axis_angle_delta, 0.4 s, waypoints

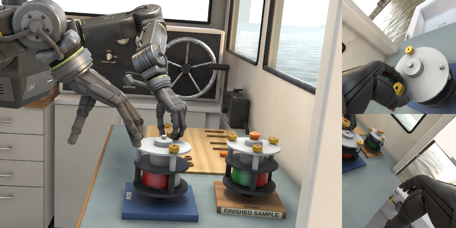R 426 -439 268, 0 0 -100, 94 34 0, 81, tips 13 -10 103, 18 89 104, 3 90 105, -11 90 102, -24 88 86. L 486 -39 173, 0 0 -100, -82 57 0, 28, tips 12 -21 105, 20 -61 106, 5 -62 107, -8 -34 55, -18 -33 50. Base. Camera 595 -1068 467, -10 97 -23, 99 12 7

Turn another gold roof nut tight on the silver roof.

right position: -0.3 -0.2 0.1; rotation: 0.35 -0.94 0.02 0.2
left position: 1.8 2.1 0.1; rotation: 0.17 0.19 -0.97 0.3; gripper: 2.4; thumb: 0.0 0.1 0.0; index: 0.0 0.3 0.0; middle: 0.1 0.4 -0.2; ring: 0.0 0.0 0.0; little: 0.0 0.0 0.0
base: -0.1 0.0 0.0
